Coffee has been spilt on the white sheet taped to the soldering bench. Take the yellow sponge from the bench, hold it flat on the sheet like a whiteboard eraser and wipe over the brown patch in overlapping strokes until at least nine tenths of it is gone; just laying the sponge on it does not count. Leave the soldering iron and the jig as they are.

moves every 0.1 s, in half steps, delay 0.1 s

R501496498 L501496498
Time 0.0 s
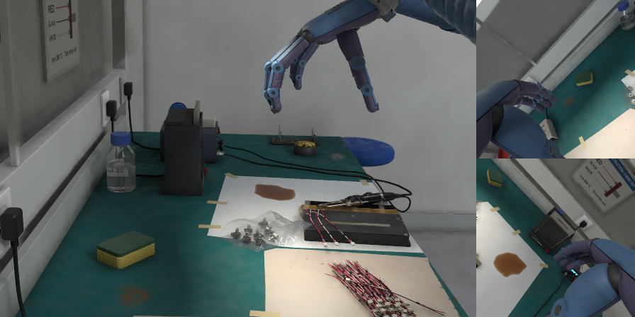C516 R552554594500600500400500497116t515473639i523611642m506611642r489611637e668522675 L534541470500600500600500503116t515527639i523389642m506389642r490388637e596524358

R498498492500502500500t500503501i500496500m500496500r500496500
R490500484498506501500t500504502i500495500m500495500r500495500
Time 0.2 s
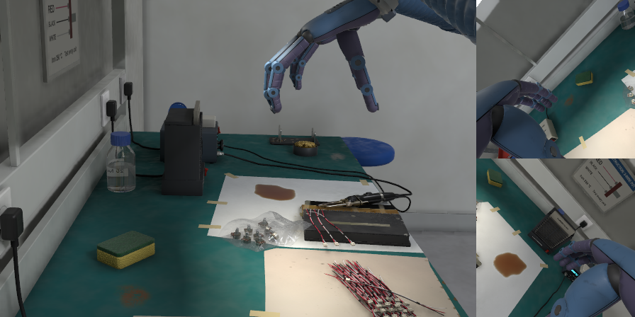C516 R552554594500600500400500497116t515473639i523611642m506611642r489611637e668522675 L534541470500600500600500503116t515527639i523389642m506389642r490388637e596524358

R475506469498508501500i500495500m500495500r500495500
R460512453496510501500t500502501i500498500
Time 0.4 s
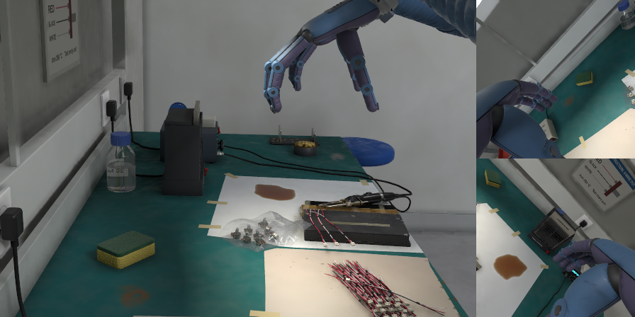C516 R550555592500600499400500500116t515476640i523606642m506607642r489607637e666523674 L534541470500600500600500503116t515527639i523389642m506389642r490388637e596524358

R449520435496512501500
R440522423497514503500 L503498497
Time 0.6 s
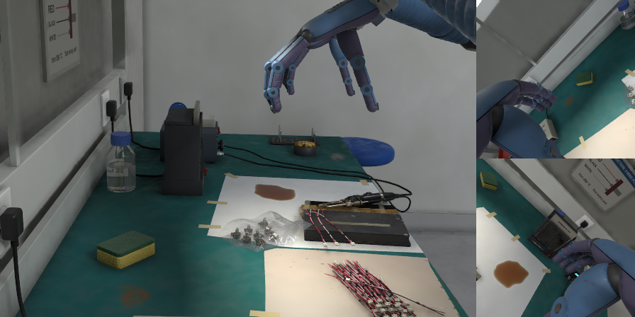C516 R545557586500600497400500504114t515477640i523605642m506606642r489606637e659526671 L534541470500600500600500503116t515527639i523389642m506389642r490388637e596524358

R434524418497514503500
R434522418497514503500
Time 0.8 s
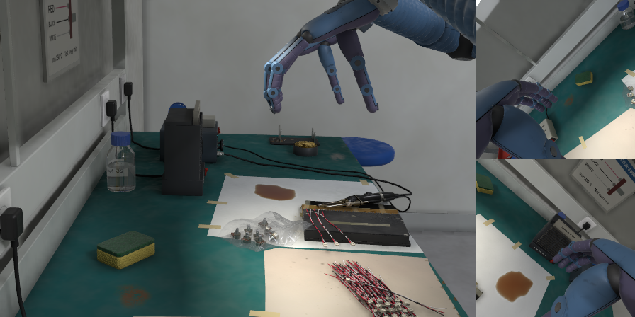C516 R538560578499600496400499509113t515477640i523605642m506605642r489606637e649532667 L534541470500600500600500503116t515527639i523389642m506389642r490388637e596524358

R433522421497516503500e406542434 L502496499
R433524421497516503500e408538429
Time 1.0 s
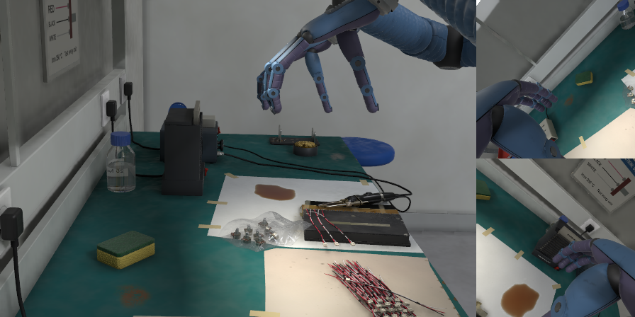C516 R531562569498600494401499514113t515477640i523605642m506605642r489606637e639537660 L534541470500600500600500503116t515527639i523389642m506389642r490388637e596524358

R434524418497516503500e414538426
R434524418495518503500e420538424
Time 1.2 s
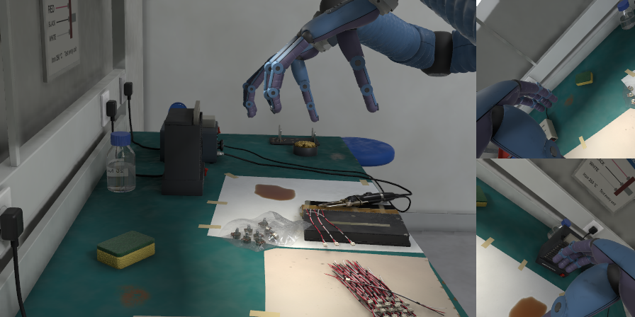C516 R524566561498600493402499520113t515477640i523605642m506605642r489606637e630541653 L534541470500600500600500503116t515527639i523389642m506389642r490388637e596524358

R434522418495518503500e422534419
R434524418495518503500e426534416
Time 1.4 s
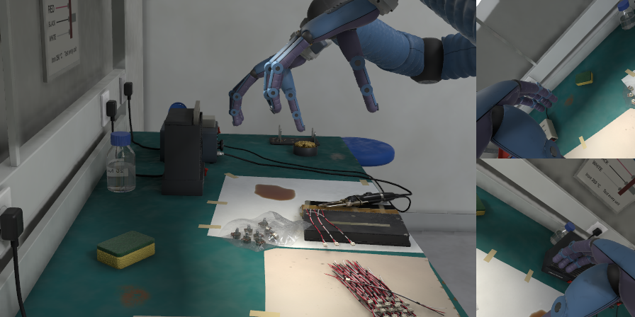C516 R516568552496600491404499527113t515477640i523605642m506605642r489606637e621545645 L534541470500600500600500503116t515527639i523389642m506389642r490388637e596524358

R434524418495518503500e429530413
R435524420497518503500
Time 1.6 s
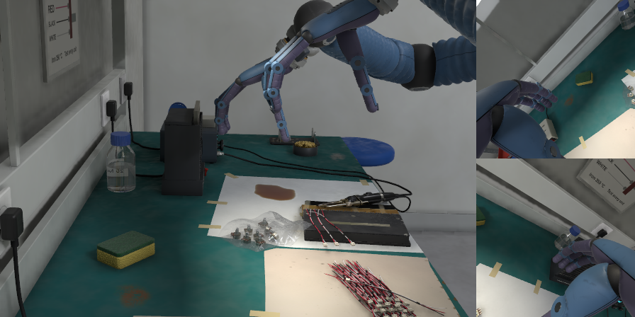C516 R509571544495599489406499533113t515477640i523605642m506605642r489606637e613548637 L534541470500600500600500503116t515527639i523389642m506389642r490388637e596524358

R433522421497516503500
R434522418495516503500
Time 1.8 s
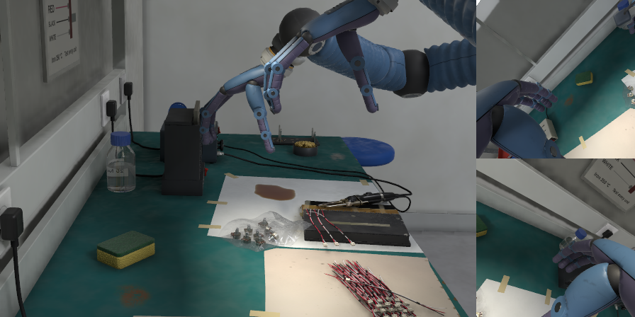C516 R501574535494599488408499539113t515477640i523605642m506605642r489606637e606550627 L534541470500600500600500503116t515527639i523389642m506389642r490388637e596524359

R434522418495516503500
R434522418497516503500e447510402
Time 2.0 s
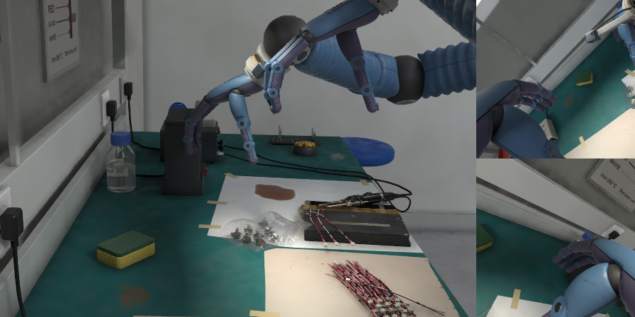C516 R494577526493599487411499545113t515477640i523605642m506605642r489606637e600553618 L534541470500600500600500503116t515527639i523389642m506389642r490388637e596524359

R433524421497514503500e451504401
R433524421497514503500e456506398
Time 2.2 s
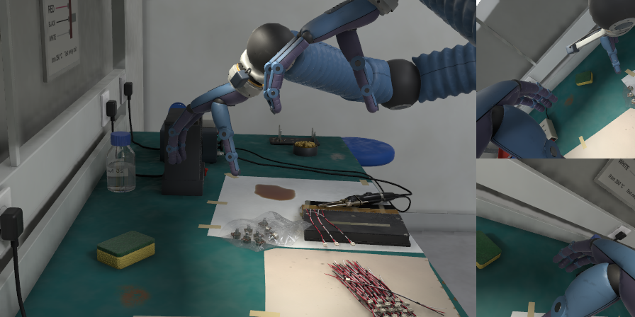C516 R487580518491599486413500550113t515477640i523605642m506605642r489606637e594554607 L534541470500600500600500503116t515527639i523389642m506389642r490388637e596524359

R435522422497514503500e459506393
R436520422497512503500e463502392
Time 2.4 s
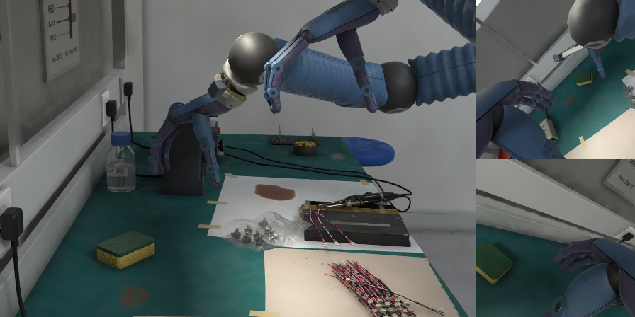C516 R479583509490598485416500554113t515477640i523605642m506605642r489606637e589554597 L534541470500600500600500503116t515527639i523389642m506389642r490388637e596524359

R440520429497510503500e469498399
R448518437497508503500e475494407
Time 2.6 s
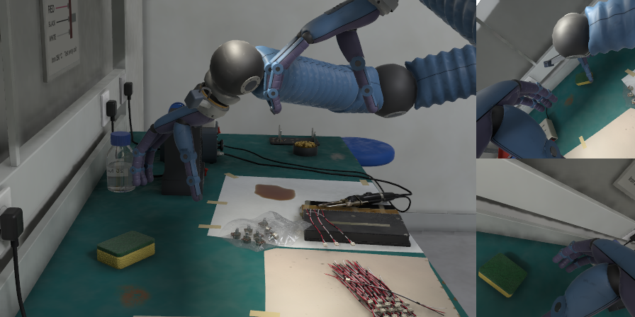C516 R472586501489598484418501558113t515477640i523605642m506605642r489606637e585554586 L534541470500600500600500503116t515527639i523389642m506389642r490388637e596524359

R457514449
R464508460
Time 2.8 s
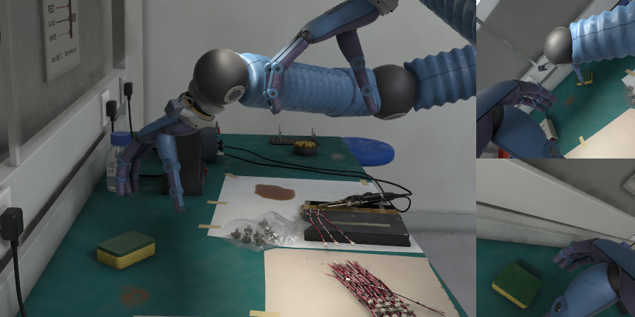C516 R467588494489598483420501560113t515477640i523605642m506605642r489606637e582553576 L534541470500600500600500503116t515527639i523389642m506389642r490388637e596524359

R476506471
R485504481
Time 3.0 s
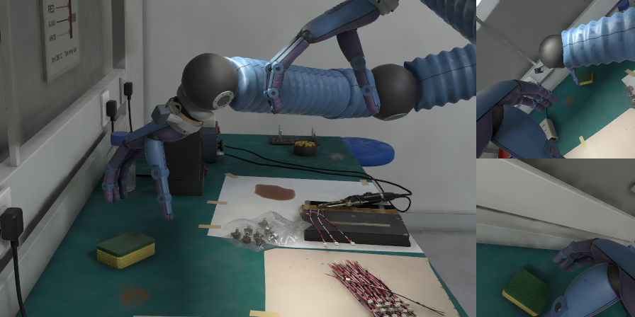C516 R463589490489598483420501560113t515477640i523605642m506605642r489606637e581552570 L534541470500600500600500503116t515527639i523389642m506389642r490388637e596524358

R492500492
hold
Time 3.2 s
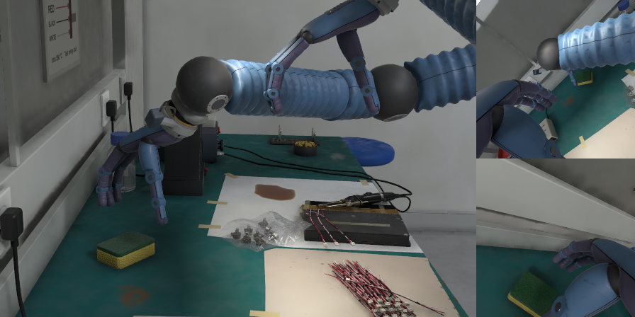C516 R462590488488598484420500560113t515477640i523605642m506605642r489606637e580552566 L534541470500600500600500503116t515527639i523389642m506389642r490388637e596524358

R502494499
hold
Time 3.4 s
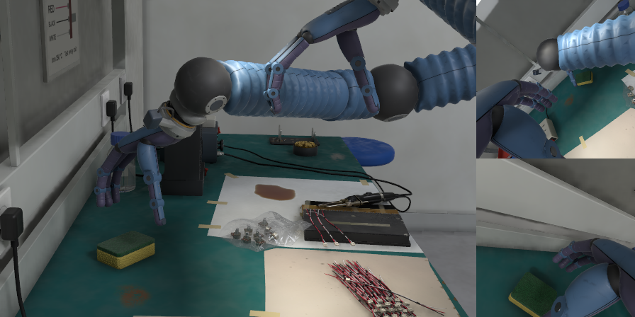C516 R461590488488598483420500560113t515477640i523605642m506605642r489606637e580552565 L534541470500600500600500503116t515527639i523389642m506389642r490388637e596524358

L502496501
hold
